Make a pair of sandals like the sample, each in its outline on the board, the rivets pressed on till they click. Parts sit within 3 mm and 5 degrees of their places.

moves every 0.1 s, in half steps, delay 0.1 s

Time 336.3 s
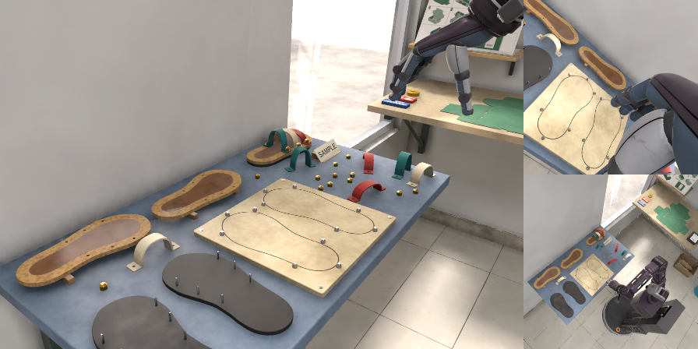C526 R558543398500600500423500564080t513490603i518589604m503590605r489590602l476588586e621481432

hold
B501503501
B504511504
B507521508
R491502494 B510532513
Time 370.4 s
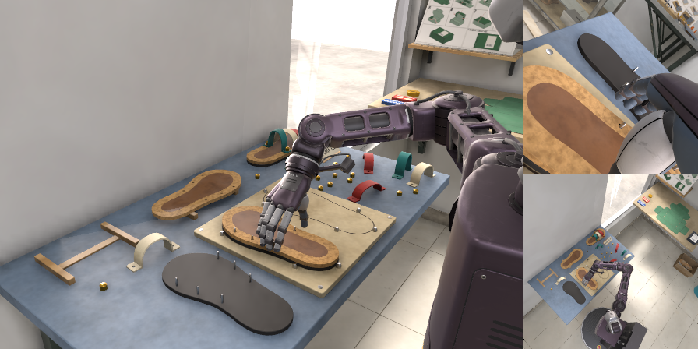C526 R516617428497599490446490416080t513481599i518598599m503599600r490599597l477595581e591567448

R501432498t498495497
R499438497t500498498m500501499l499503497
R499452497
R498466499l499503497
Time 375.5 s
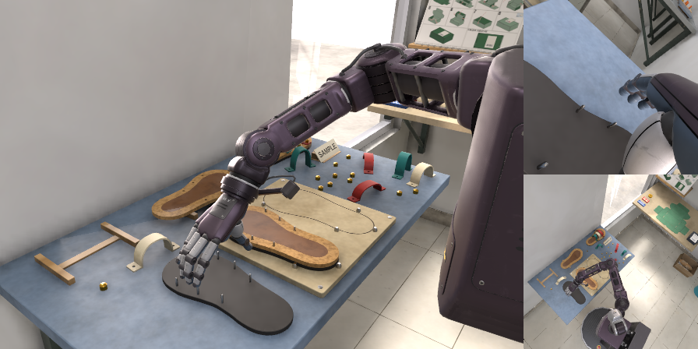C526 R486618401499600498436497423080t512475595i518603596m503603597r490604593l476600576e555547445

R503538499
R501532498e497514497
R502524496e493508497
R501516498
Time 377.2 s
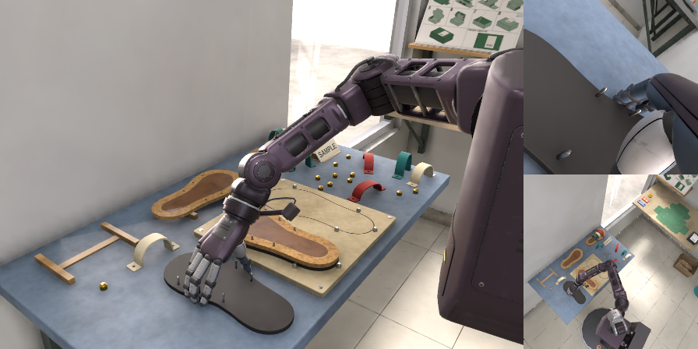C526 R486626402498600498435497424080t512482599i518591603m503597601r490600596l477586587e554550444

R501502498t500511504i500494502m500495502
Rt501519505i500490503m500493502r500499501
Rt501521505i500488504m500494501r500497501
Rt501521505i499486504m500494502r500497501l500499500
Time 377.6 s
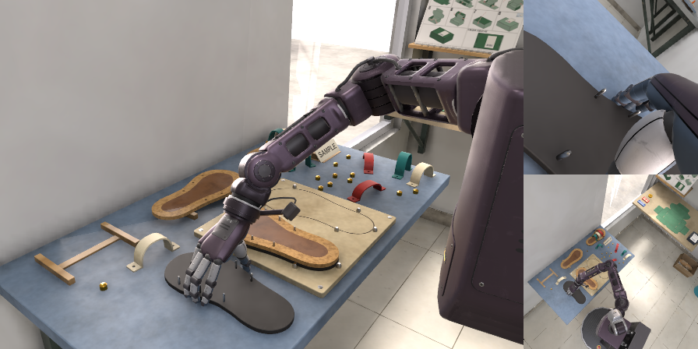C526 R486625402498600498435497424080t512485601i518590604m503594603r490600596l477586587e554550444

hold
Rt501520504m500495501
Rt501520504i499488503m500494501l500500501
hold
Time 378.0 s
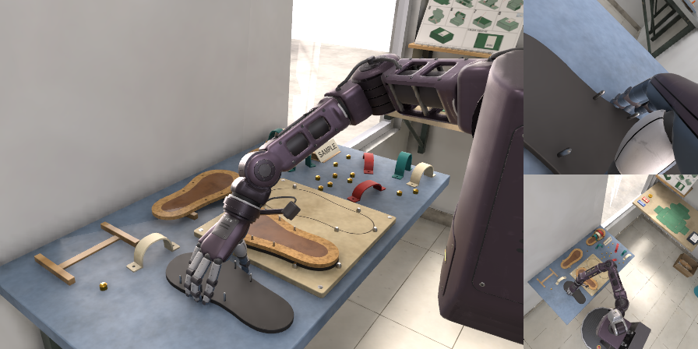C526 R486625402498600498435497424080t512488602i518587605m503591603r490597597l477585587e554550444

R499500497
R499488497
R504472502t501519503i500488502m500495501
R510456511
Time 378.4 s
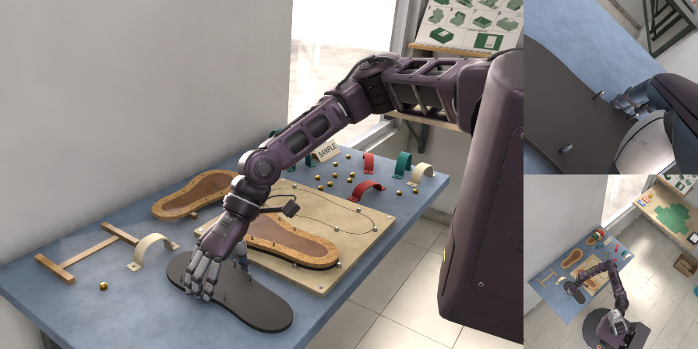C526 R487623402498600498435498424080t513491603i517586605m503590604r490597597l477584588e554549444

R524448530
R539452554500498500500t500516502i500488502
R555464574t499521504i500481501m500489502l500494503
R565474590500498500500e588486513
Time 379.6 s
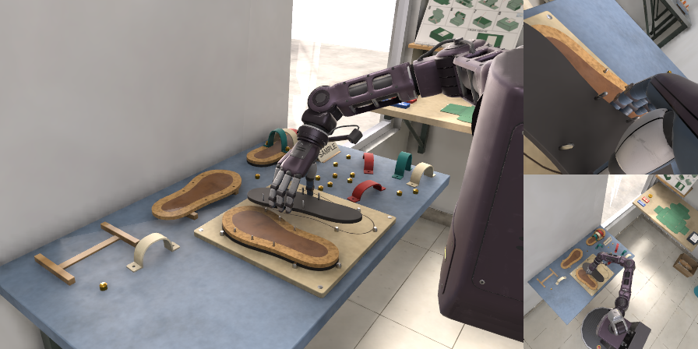C526 R524612455497600498439497421077t512494604i518581605m504586605r490597597l477578591e591543447

R542504558
R527504538
R515504522
R506500507
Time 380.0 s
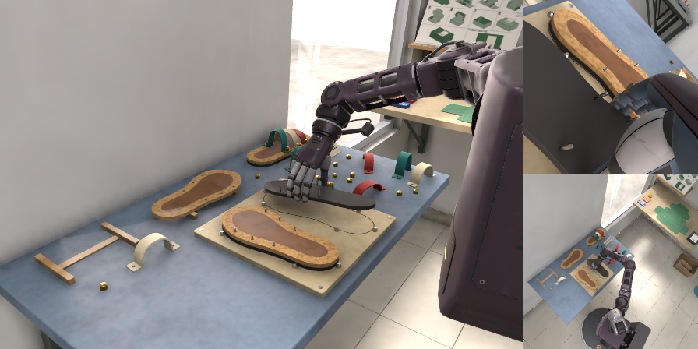C526 R531613465498600498439497421077t512494604i518581605m504586605r490597597l477578591e591544447

Re497494501
hold
hold
Rt501518503i499486501
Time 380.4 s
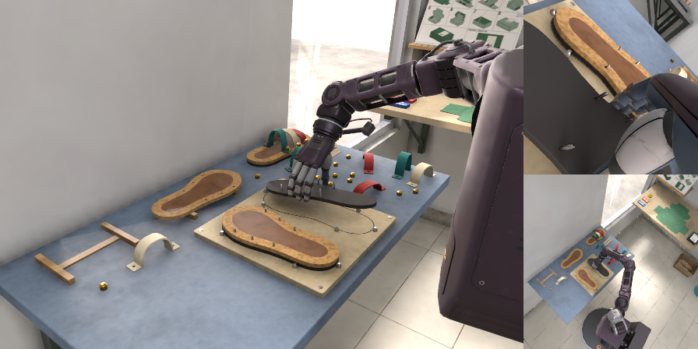C526 R531613465498600498439497421077t512494604i518581605m504586605r490597597l477578591e590543447

R501500498502500501500
R502506496505500502500
R502510496507500505500
R502512495509498508500
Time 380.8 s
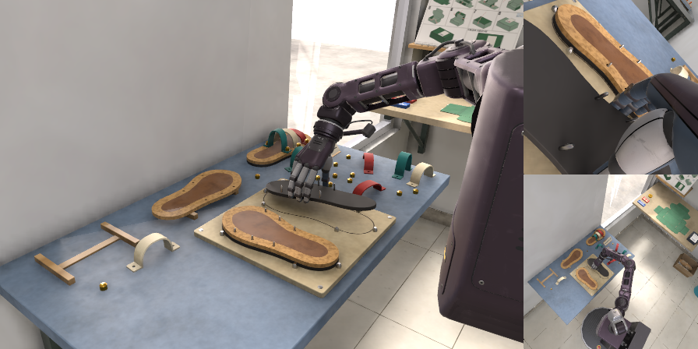C526 R531615465496600501439499421077t512493604i518581605m504585605r490597597l477578591e591544447

R502510495511498509500
R502514495509498508500
R502518496506500507500
R501520498505500504500
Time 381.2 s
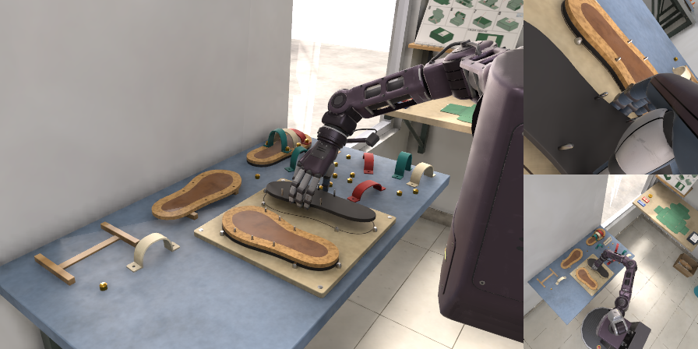C526 R531618465490599507440500420077t513493604i518581605m504585605r490597597l477578591e594544447

R499518497
R499514497
R499510497t500513502i500489501m500495500
Rt500504501i500496500m500498500
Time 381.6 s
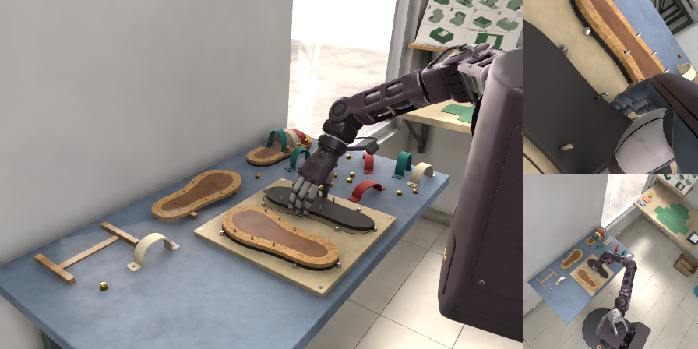C526 R531621465489599508440500420077t513493604i518581605m504585605r490597597l477578591e593545447

Rt500499500i500501500m500501500r500501499l500501500
Rt500498499i500504500m500504500r500504498l500503499
Rt500497498i500505500m500506499r500506496l500505498
R499500497500500500500t500488494i500520491m500516492r500509494l500517489
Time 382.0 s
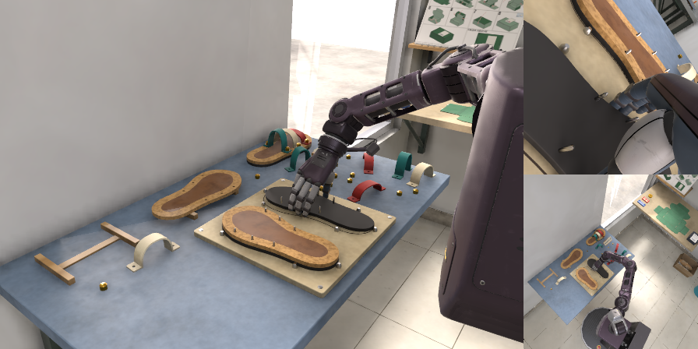C526 R531622465489599508440500420080t513489603i518585605m504589605r490601595l477581590e593545447

Rt501482488i500522487m500516490r500509493l499519487
Rt497489493i500515490m500510493r500507495
Rt499497497i500503497m500503498r500501499
Rt500499500i500498502r500496503
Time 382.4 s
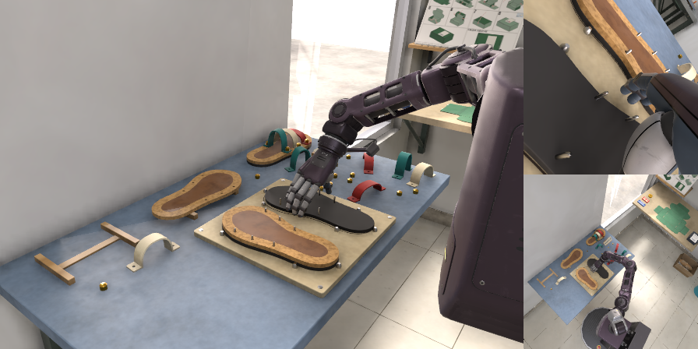C526 R531622465489599508440500420080t511476595i518605594m503603596r489610589l476599577e593545447

Rm500499501r500493505
Rt501500500r500495504
hold
hold
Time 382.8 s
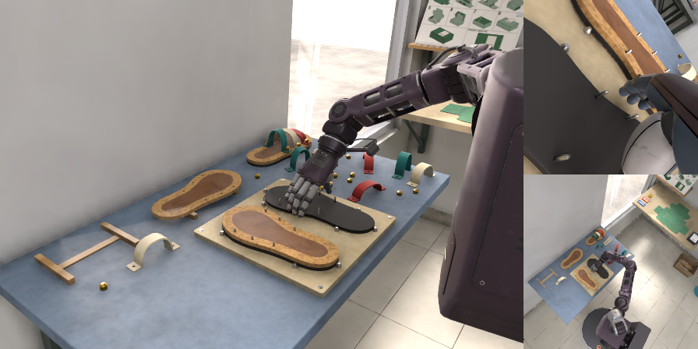C526 R531622465489599508440500420080t513476595i518603596m503603597r490603594l476599576e593545447

R492482499500502500500
R480466500500506500500t500502502i500495503m500495503r500496503l501496504
R458458501496522498500t500504503
R439460504495538498500r500496503
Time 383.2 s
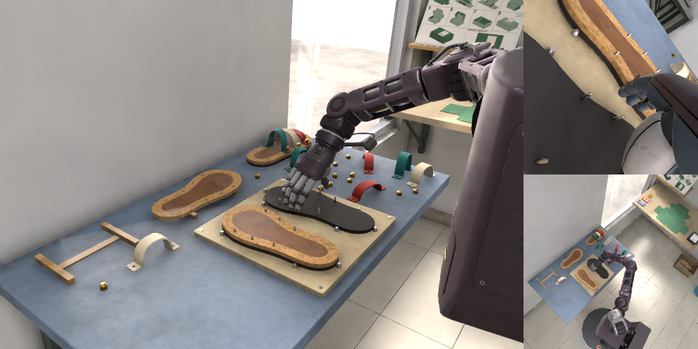C526 R528617465490599508437500422080t513477596i518600598m503600599r490601595l476597578e593544447

R426468505493550497500t500503502m500499501
R423476506493556497500i500499501
R423484506494560499500t500505502i500495502m500498501e469490506
R423488506493560501500t500501500i500499500m500500501
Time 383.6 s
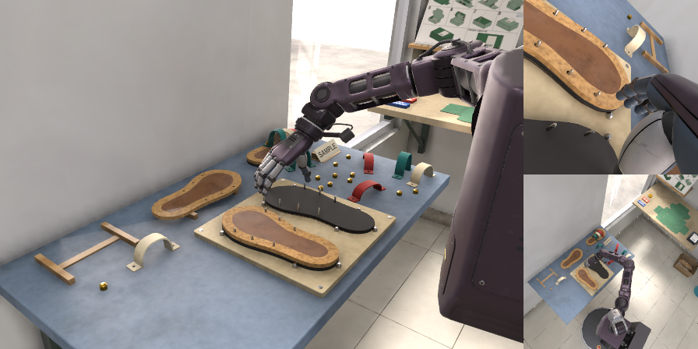C526 R512611467495600505411498455080t513482599i517596600m504597601r490598597l477595580e587543448

R423490506493560501500
R423492506493560501500i500503499
R424494504492558503500
R424496504492560503500m500500499
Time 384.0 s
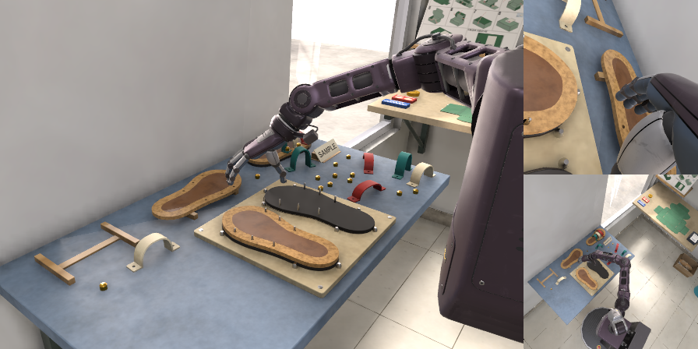C526 R496610468495600502400496496080t513482599i518597599m504598601r490598597l477595580e578541449

R425498506494560504500
R425498506495560507500
R426500505495558507500
R426500505495554507500
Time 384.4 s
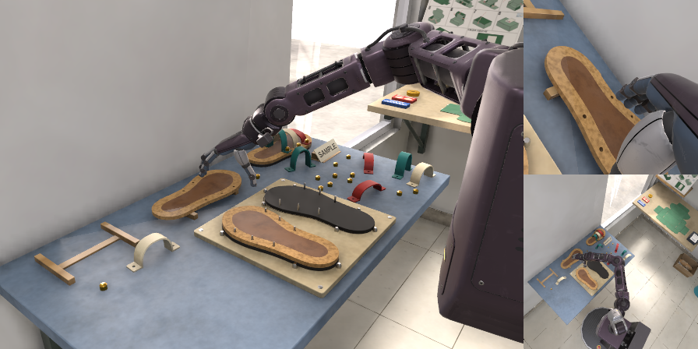C526 R480610470492600499407493537080t513482599i517598599m504598600r490598597l477595580e562536447

R426502505496544505500
R428504505498534504500e435536478
R444504504501520503500e447534481
R463506504e459520484
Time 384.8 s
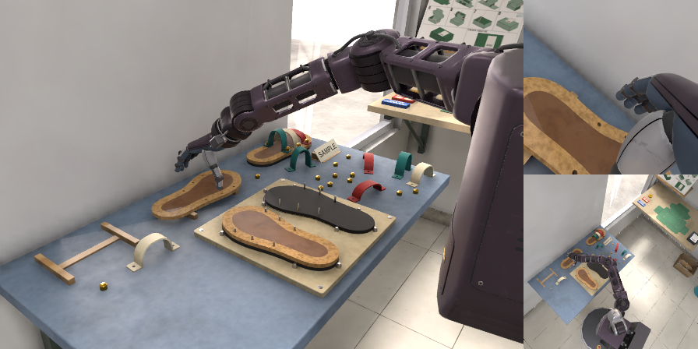C526 R465610471489599499419492559080t513482599i518598599m504598600r490598597l477595580e549541443

R484502502e480506491
R496500498
hold
hold
hold
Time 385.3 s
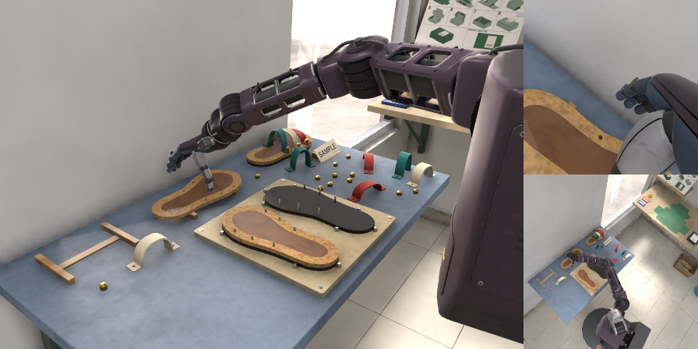C526 R463611471489599500420491559080t513482599i518598599m504598600r490598597l477595580e546542442

hold
R502498496
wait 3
R502510496
R504522495
R504534495
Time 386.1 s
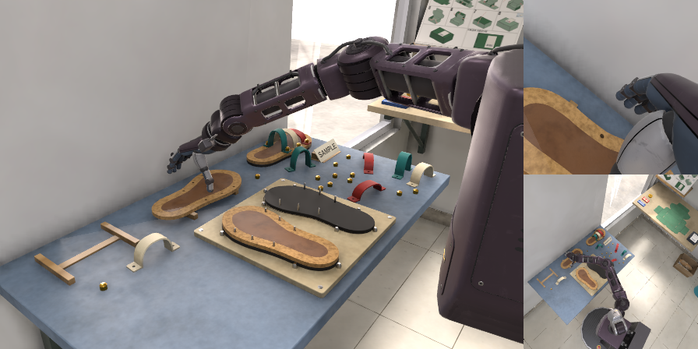C526 R463612471489599500420491559080t513482599i518598599m504598600r490598597l477595580e546542442

R504540495
R503538497
R502532496
R502522496
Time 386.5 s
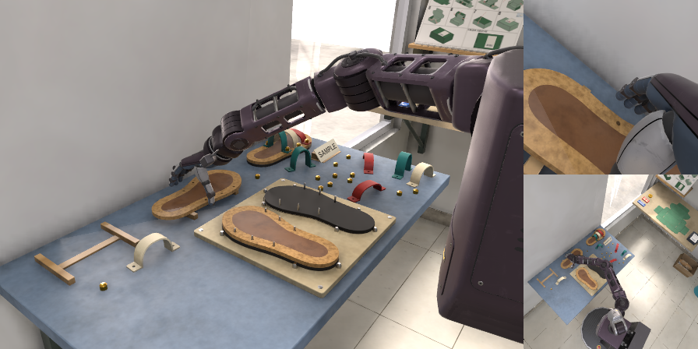C526 R464620471489599500420491559080t513482599i518598599m504598600r490598597l477595580e545547441

R502514496500500500500
R501506498
hold
hold
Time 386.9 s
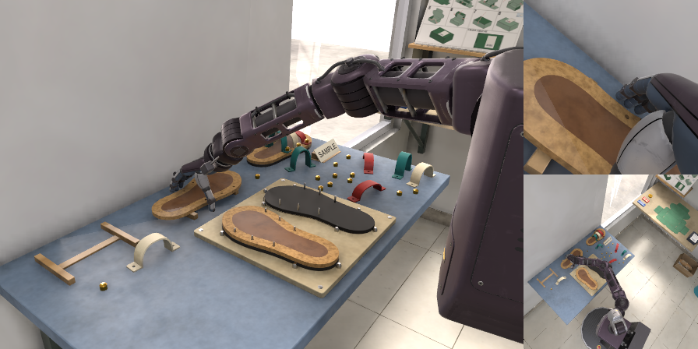C526 R464623471489599499420491559080t513482599i518598599m504598600r490598597l477595580e544550440

Rt500504502i500494503m500495503r500495503l500496503
Rt500504503
Ri500495503m500495503r500495503l500496503
Rt500503501i500496502m500495502r500495503l500496503
Rt500507503i500496502m500495502r500495502l500495504
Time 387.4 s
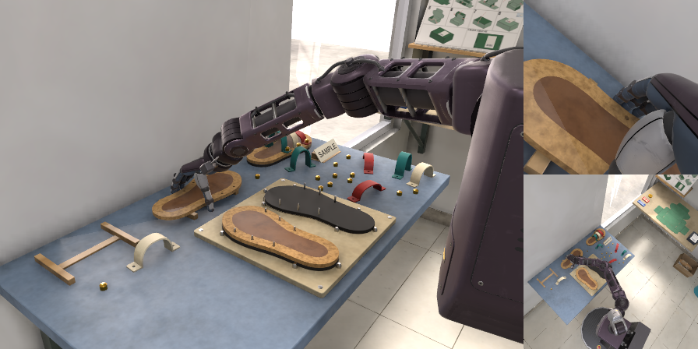C526 R464623471489599499420491559080t513485602i517592603m504593604r490593601l477591584e544550440

Ri500496502m500496501r500494501l500495503
Rm500496501r500495500
Rt500499499i500501499m500494500r499500500
Rr500501500
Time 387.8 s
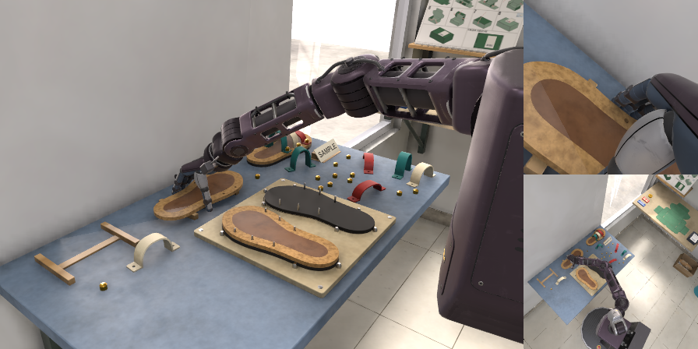C526 R464623471489599499420491559080t513489603i517589604m504587605r490589602l477586587e544550440

Rt500503501i500499500m500501500r500498501l500497502
Rt500510503i500497501m500501500
Rt500516504i500496501m500498500l500498501
Rt500516504i500495502m500497501
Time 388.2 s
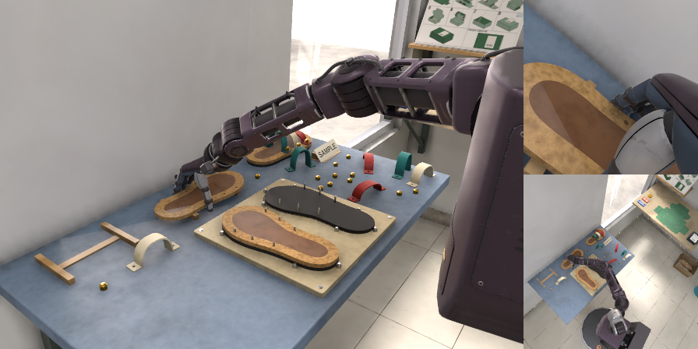C526 R464623471489599499420491559080t513489603i517588605m504586605r490588602l476583588e544550440

hold
hold
Rt500513503m500496500r500497501
Ri500493502
R501500498
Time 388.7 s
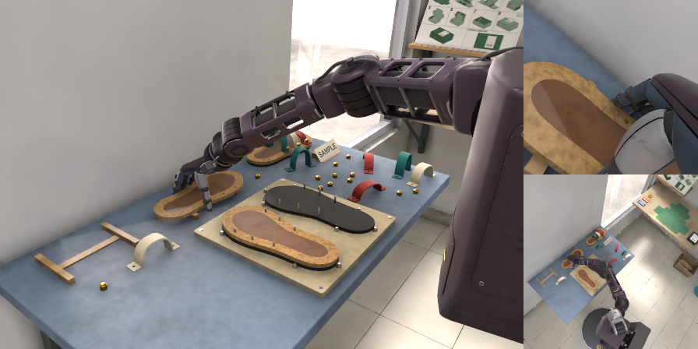C526 R464623471489599499420492559080t513490603i517588604m503587605r489589602l477581589e544550440

R501494498
R501482498
R511468496500498500500
R530458491500496500500
R555460489500484500500
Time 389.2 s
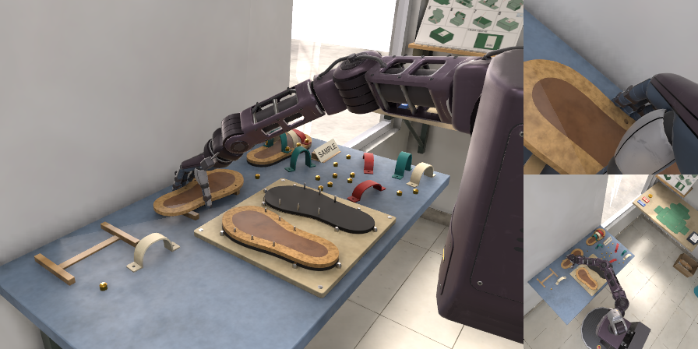C526 R465619471489599499419492559080t513490603i517588604m503587605r489589602l477582589e549546443

R574468486500466500500e579464530
R581480485500454500500e579464524
R578486486500450500500e580484517
R574490485501448498500e585516511
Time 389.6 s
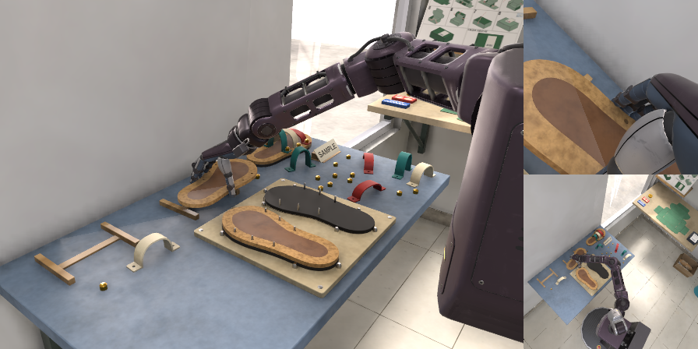C526 R480613468490599497408492537080t513490603i517588604m503587605r489589602l477582589e565540448

R577490484499446497500e583528506
R583490486498442499500e576526501
R585492485499440502500e566520498
R583494484499440502500t498513503e552512497
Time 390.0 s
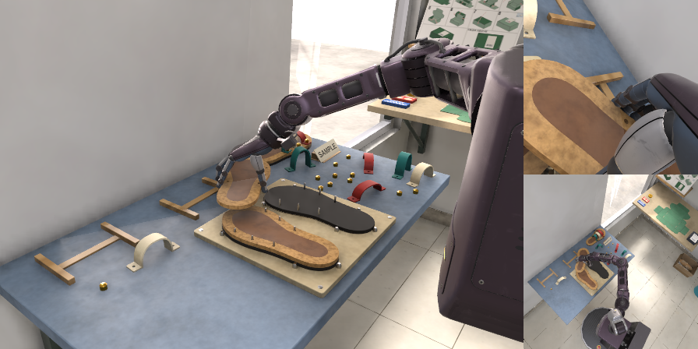C526 R496612466493600493400493500080t513490603i517588604m503587605r489589602l477582589e581545448

R583496484499438502500
R583496486500438500500
R583500486500440500500
R583500486498442499500
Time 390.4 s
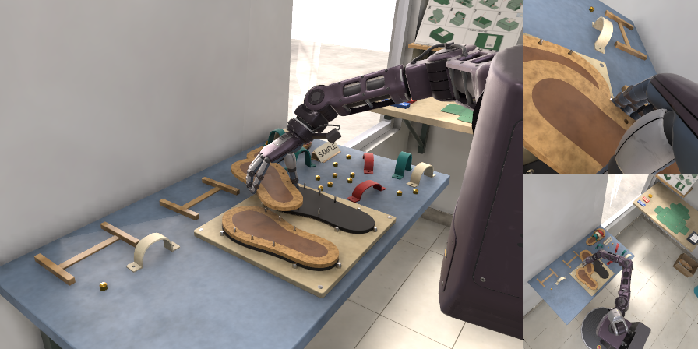C526 R513611463496600491410492458080t512490603i517588604m503587605r489589602l477582589e588545447

R583502484498442499500
R583504484500446500500
R581508485500460500500
R571510487498476499500
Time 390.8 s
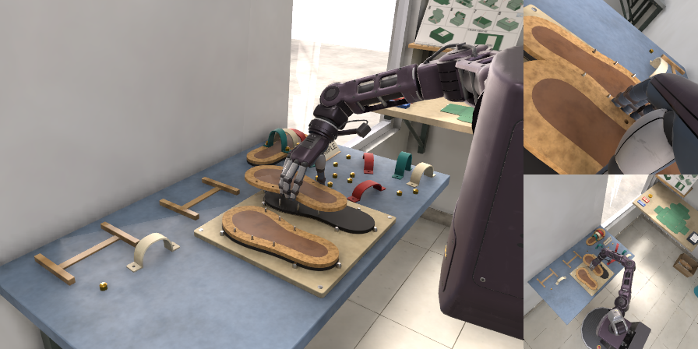C526 R531612460499599490432492427080t512490603i517588604m503587605r489589602l477582589e594545447

R552512490498488499500t500513503i500494502
R530510491
R513506495
R503502497501500498500
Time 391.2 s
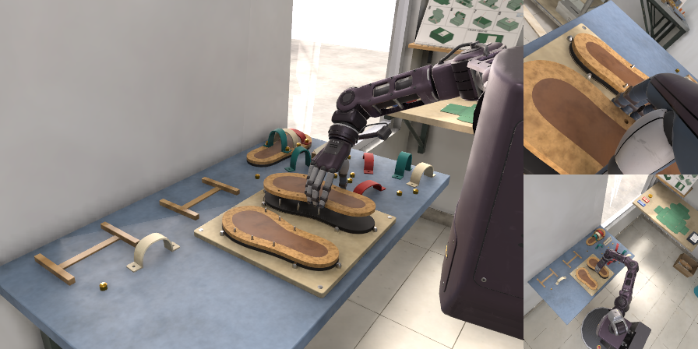C526 R540614459500599489438491422080t513490603i517589604m503587605r489589602l477582589e598544446

hold
hold
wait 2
R498498499
R496498498
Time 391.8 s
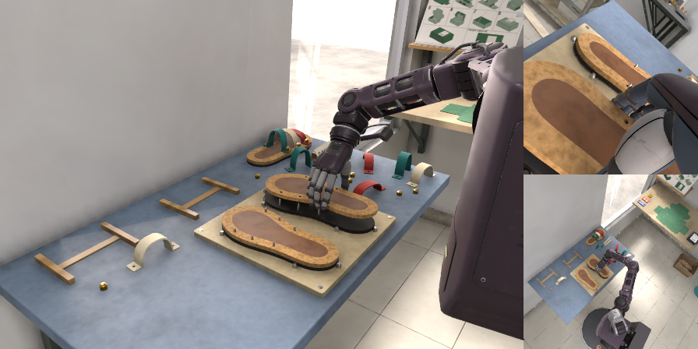C526 R540614459501599489438492422080t513490603i517589604m503587605r489589602l477582589e598544446

hold
hold
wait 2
R499500497501498503500
R498502495502498505500
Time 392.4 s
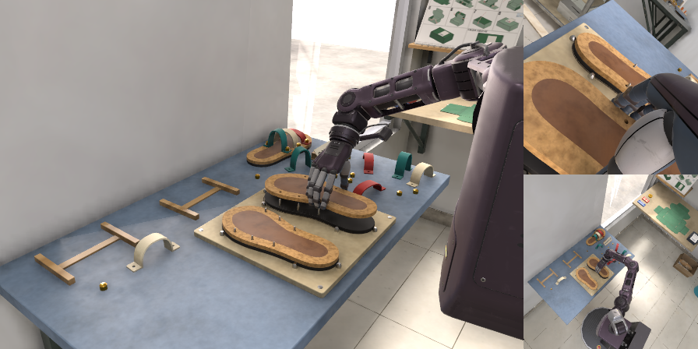C526 R540614459500599489438492422080t513490603i517589604m503587605r489589602l477582589e597544446

R498506495
R499508497
R501510498
R501512498
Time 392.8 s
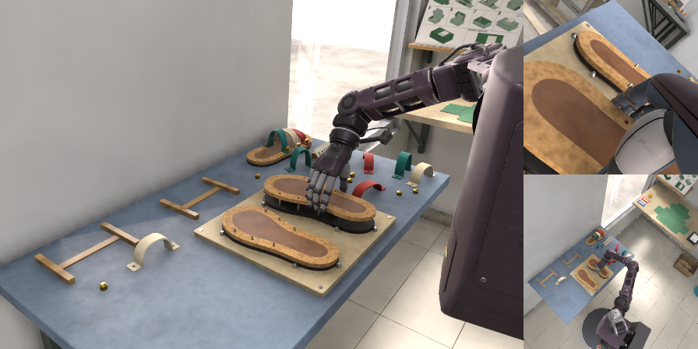C526 R540616459499599490439491421080t513490603i517589604m503587605r489589602l477582589e597545446

R501510498
R499510497
R499510497
R499510497
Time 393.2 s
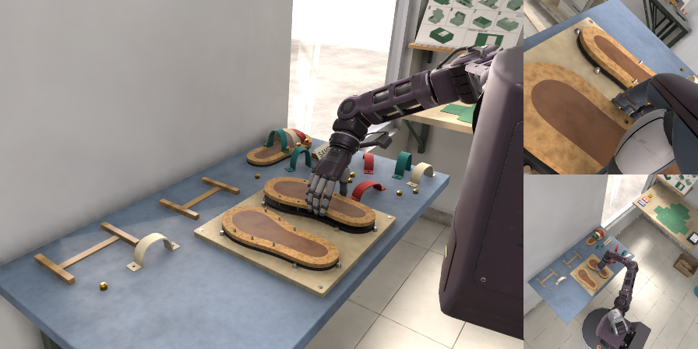C526 R540619459499599490439491421080t513490603i517588604m503587605r489589602l477582589e596546446

R499510497
R499508497
R499504497
hold
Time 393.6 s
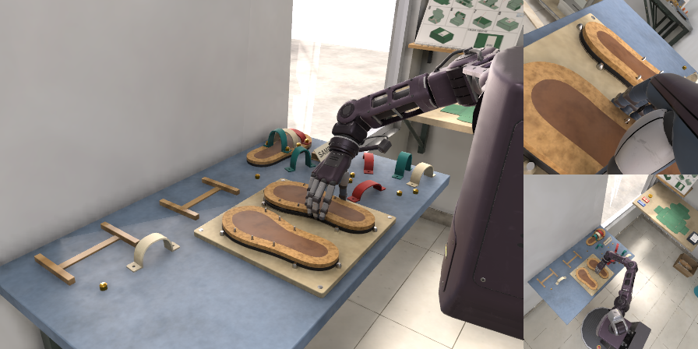C526 R540621459499599490439491421080t513490603i517589604m503587605r489589602l477582589e596546446

Rt498512503
hold
Rt499511503
R498500499t500505502i500498501m500498501r500499500
Rt501500500i500501500m500501500r500501500l500501500
Rt500497499i500503499m500503500r500503499l500502499
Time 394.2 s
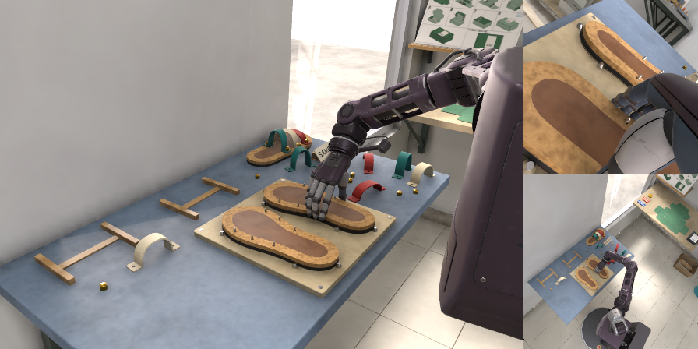C526 R540621459499599490439491421080t513489603i517589604m503587606r489589602l477582589e595547446

R499498497t500496498i500505498m500505499r500505498l500504498
Rt500493496i500506496m500508496r500506496l500510494
Rt500497497i500504497l500508495
Rt500499499i500504498
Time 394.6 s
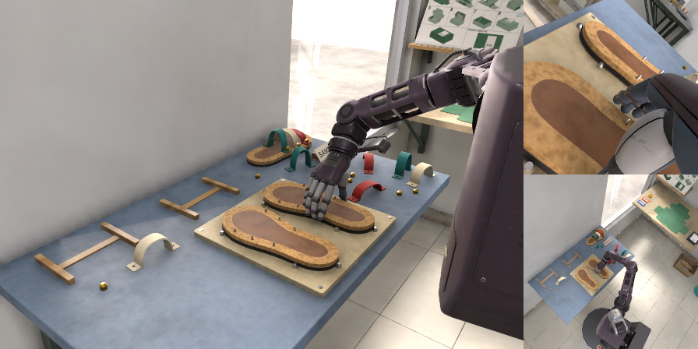C526 R540621459499599490439491421080t513482599i517593602m503595602r489595599l477591584e595547446

Ri501505497r500501500l500503497
Ri501504497
hold
Ri500503498
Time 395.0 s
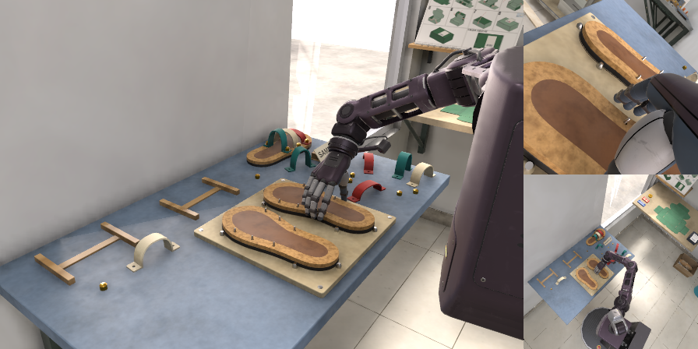C526 R540621459499599490439491421080t513483600i518594602m503596601r489596599l477593581e595547446

hold
R504488502500502500500l500500501
R512472507500504500500
R524462515501518498500
R537464525501536498500
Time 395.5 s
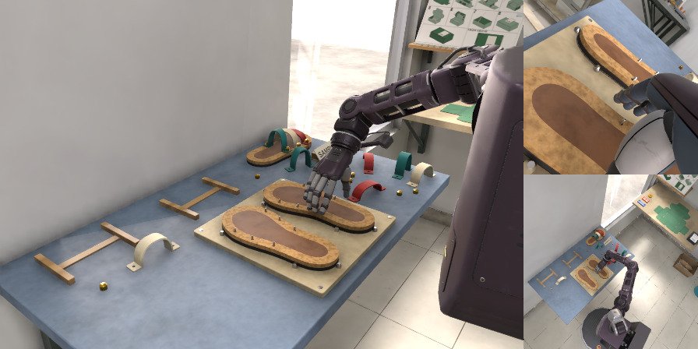C526 R542616460499600490435492425080t513483600i518594602m503596601r489596599l477594582e599544445

R543470527502550501500
R541480527502556501500
R535486524503558499500e554472476
R532488523501558498500l500501499
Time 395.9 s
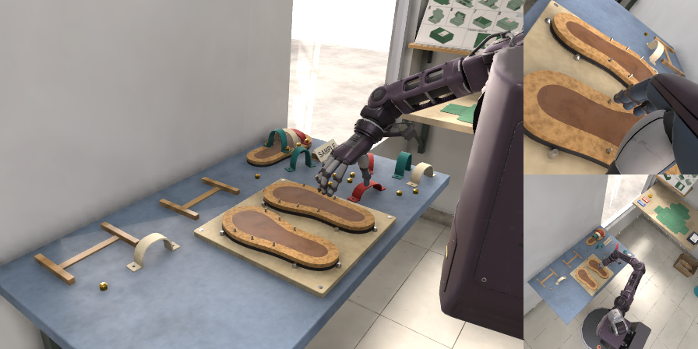C526 R550612466495600493411493454080t513483600i518594602m503596601r489596599l477593582e611537441

R532488523501560498500
R533490523501560498500e546478474
R534492522503560499500
R532492523502558501500
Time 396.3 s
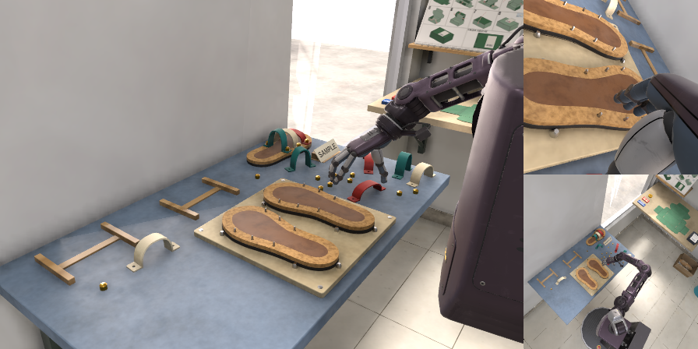C526 R557610472494600496400494496080t513483600i517594602m503596601r489596599l477592583e621532436

R532494523501558498500
R532494523501558498500
R532494523501560498500
R532494523501560498500
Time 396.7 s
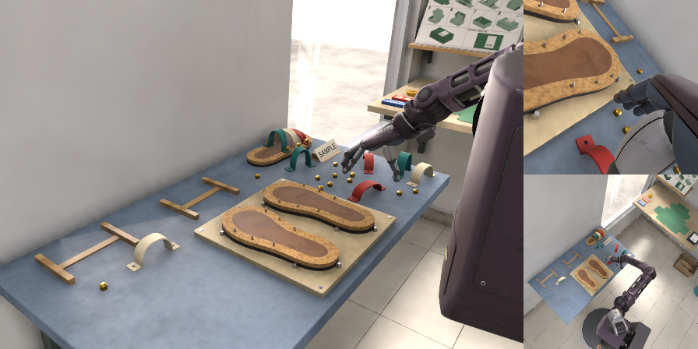C526 R564609477494600499408494538080t513483600i517594602m503596601r489596599l477592583e625526432

R530496522501558498500
R530496522501556498500
R529496524499558497500
R531496524499560497500e428442525
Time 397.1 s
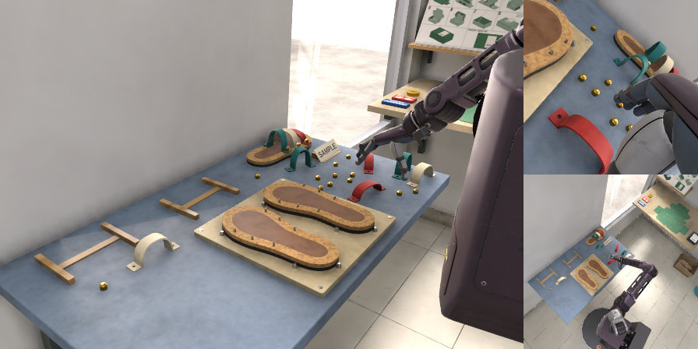C526 R570608481495600501427495568080t513483600i517594602m503596601r489596599l477592583e621517432

R532498523499558497500e416448527
R534500522499558497500e410458526
R533500523499560497500e404470524
R533498523499560497500e402480520
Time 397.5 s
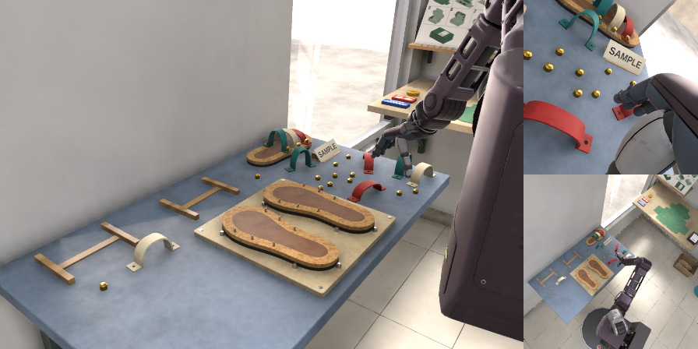C526 R578607487497600502467497594080t513483600i517594602m503596601r489596599l477592583e600504438

R533498523499560497500e395490520
R533498523499560497500e376500518
R533500523499560497500e369516515
R532500523499560497500e376530509
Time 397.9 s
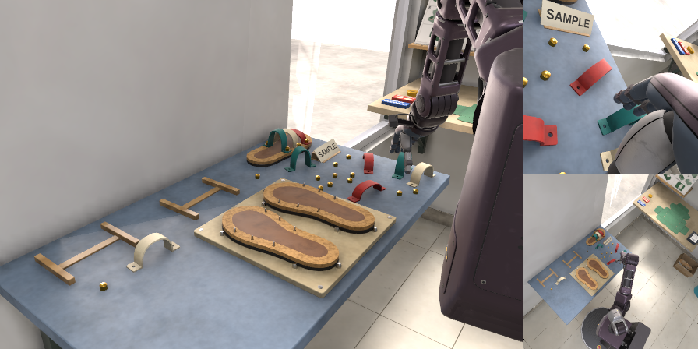C526 R585607493499600502509498600080t513483600i517594602m503596601r489596599l477592583e576504442

R533498523500560500500e398538503
R535498524500560500500e425540502
R539498526498560499500e453538503
R539498526498558499500
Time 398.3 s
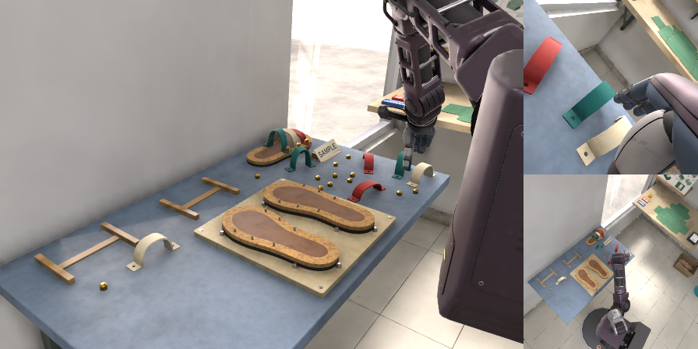C526 R591607498500600501545499589080t513483600i517594602m503596601r489596599l477592583e561509442

R544500530500550500500
R550500535500540500500
R547502532500524500500e541526516
R535502524501510498500e544514510
